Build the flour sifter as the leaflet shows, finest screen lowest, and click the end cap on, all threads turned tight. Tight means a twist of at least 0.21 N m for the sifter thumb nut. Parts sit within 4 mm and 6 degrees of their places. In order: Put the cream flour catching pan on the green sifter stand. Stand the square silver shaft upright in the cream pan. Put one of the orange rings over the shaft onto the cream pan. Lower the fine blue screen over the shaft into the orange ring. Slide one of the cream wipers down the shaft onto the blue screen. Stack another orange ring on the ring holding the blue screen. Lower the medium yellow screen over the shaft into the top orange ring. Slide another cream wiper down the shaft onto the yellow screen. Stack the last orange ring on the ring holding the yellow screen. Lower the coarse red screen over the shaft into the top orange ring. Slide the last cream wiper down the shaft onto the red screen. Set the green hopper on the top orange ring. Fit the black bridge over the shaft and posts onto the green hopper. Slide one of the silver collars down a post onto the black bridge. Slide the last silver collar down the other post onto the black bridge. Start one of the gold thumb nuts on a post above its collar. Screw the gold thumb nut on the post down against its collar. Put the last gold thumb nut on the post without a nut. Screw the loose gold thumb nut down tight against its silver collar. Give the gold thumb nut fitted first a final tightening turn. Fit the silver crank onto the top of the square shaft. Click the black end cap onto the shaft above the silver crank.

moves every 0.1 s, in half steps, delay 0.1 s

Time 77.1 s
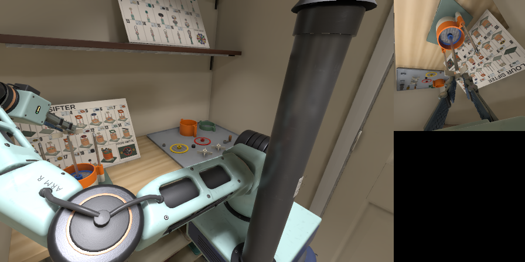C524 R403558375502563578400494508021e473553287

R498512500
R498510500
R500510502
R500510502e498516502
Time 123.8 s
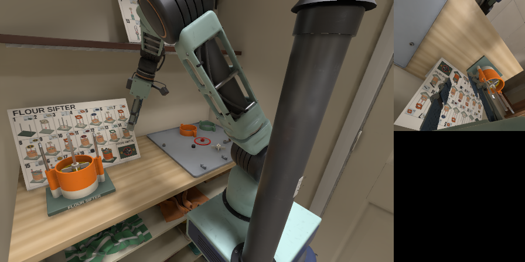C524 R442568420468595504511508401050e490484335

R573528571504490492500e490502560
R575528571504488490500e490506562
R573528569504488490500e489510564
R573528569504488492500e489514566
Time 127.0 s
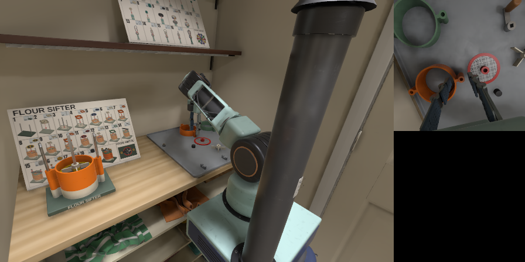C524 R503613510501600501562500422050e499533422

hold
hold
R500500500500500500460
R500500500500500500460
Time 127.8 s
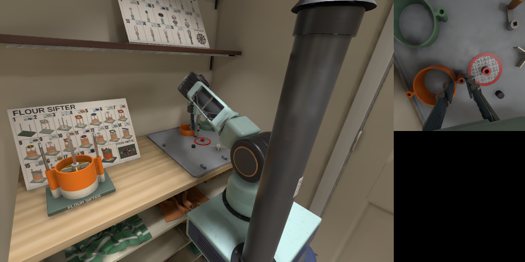C524 R503615510501600501562500422030e499533422

hold
hold
R502472500
R502444498
R512424486500504502500
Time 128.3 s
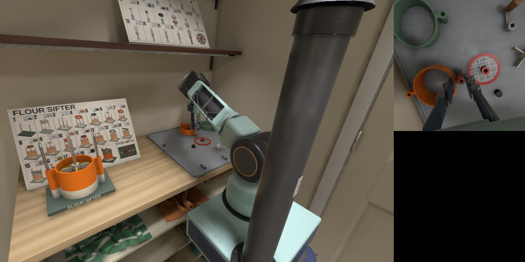C524 R503611510501600501562500422030e499532422

R524422470500510500500
R538432448500514500500e480434456
R545452430498518500500e472438446
R531468418498524500500
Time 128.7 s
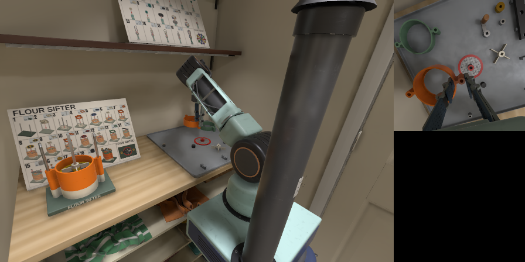C524 R511594499500600502554502416030e496516412

R509472412498526498500
R479472410498526498500
R457472412498526498500e457462418
R441472418498524498500e457472418
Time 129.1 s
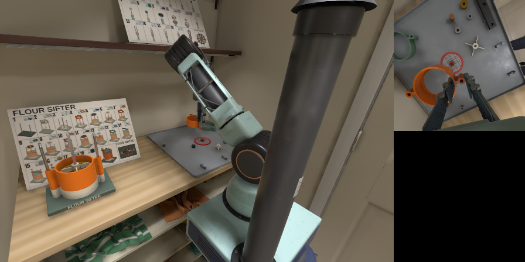C524 R508588480500600502536502407030e488504394

R431474421498522500500e463476422
R429474425496522500500e469480424
R429476425496522500500e473484424
R427476425498522500500e477488422
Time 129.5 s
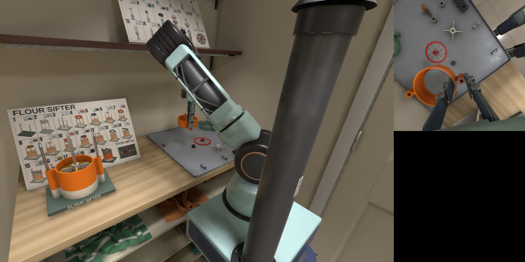C524 R495583465500600501521502402030e482499381

R427474425498524500500e481490422
R429474427498522500500e483492426
R431476429498522500500e487496428
R431476429498522500500e489500430
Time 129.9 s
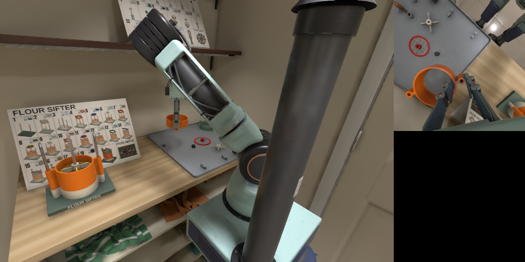C524 R477577447500600502502502400030e476497359

R429474427498522500500e491502430
R427474425500522500500e491504432
R429476427500522500500e493506434
R431476429498522500500e494508442
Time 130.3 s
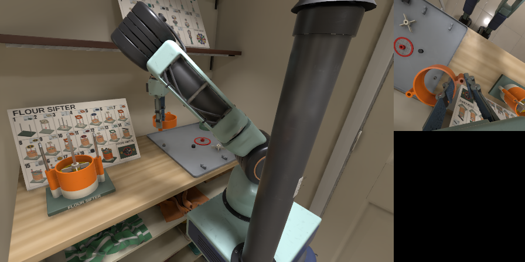C524 R463572433500600502487502401030e474497347

R429476427498522502500e496512444
R429476427498520502500e498514448
R429474425498522500500e498514452
R431474427498522500500e498514456
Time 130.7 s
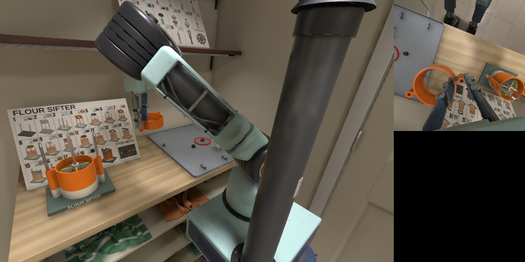C524 R447566417499600501471501404030e473500334

R431476429500522500500e498514460
R429476427500522500500e496516464
R429474425498522502500e496516470
R429474425498522502500e496516476
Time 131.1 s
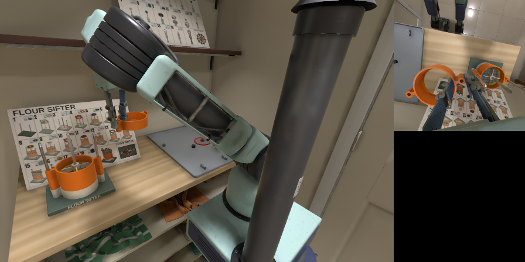C524 R431561401500600501455501411030e473503325

R431476429498522502500e496514482
R429476427498522500500
R427478427500522500500e502498498
R425478431500522502500e500496508
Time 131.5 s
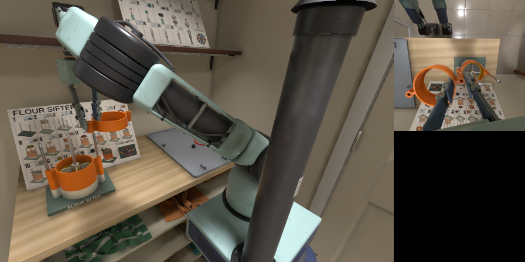C524 R413555383500600501439501421030e472507320

R422480437498522502500e496496522
R414490447498524502500
R412496461500524502500
R426506481500518502500
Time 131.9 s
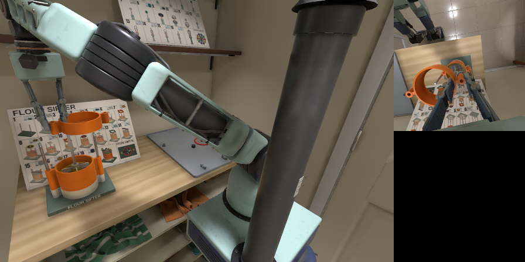C524 R397552372501600501427501432030e469508325

R446512500498512504500
R470508506
R490502504498502502500
hold
